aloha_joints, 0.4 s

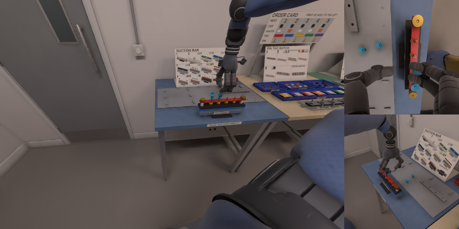R joints 0 131 2 118 -70 37 -30, 526 -572 130, -3 1 -100, -90 43 3, 32, tips 0 -28 158, 15 26 160, -15 26 160. Torso joints 458. Base. Camera 128 -47 428, 69 -36 -63, -47 -88 0
[-0.004, 2.287, 0.035, 2.062, -1.228, 0.645, -0.517, 0.21, 0.000, -0.028, 0.158, 0.015, 0.026, 0.160, -0.015, 0.026, 0.160, 0.458, 0.000, 0.000, 0.000]

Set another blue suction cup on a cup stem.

[-0.101, 2.242, 0.003, 1.951, -1.186, 0.564, -0.513, 0.21, 0.000, -0.028, 0.158, 0.015, 0.026, 0.160, -0.015, 0.026, 0.160, 0.458, 0.000, 0.000, 0.000]
